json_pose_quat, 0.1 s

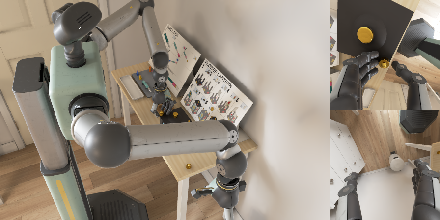R 413 -531 354, 0 0 -100, 0 100 0, 126, tips 0 -75 145, 23 74 147, 0 74 147, -23 74 147. L 392 158 152, 1 1 -100, -89 -46 -2, 31, tips 0 25 145, 23 -23 146, 0 -24 147, -23 -23 147. Base. Camera 135 -968 1209, 18 72 -67, 97 -24 0
{"right": {"position": [0.413, -0.531, 0.354], "rotation": [0.001, 0.000, -1.000, -0.001], "gripper": 0.126, "thumb": [0.000, -0.075, 0.145], "index": [0.023, 0.074, 0.147], "middle": [0.000, 0.074, 0.147], "ring": [-0.023, 0.074, 0.147]}, "left": {"position": [0.392, 0.158, 0.152], "rotation": [0.008, -0.853, 0.521, -0.003], "gripper": 0.031, "thumb": [0.000, 0.025, 0.145], "index": [0.023, -0.023, 0.146], "middle": [0.000, -0.024, 0.147], "ring": [-0.023, -0.023, 0.147]}, "base": [0.000, 0.000, 0.000]}

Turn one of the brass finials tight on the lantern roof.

{"left": {"rotation": [0.008, -0.869, 0.495, -0.003]}}
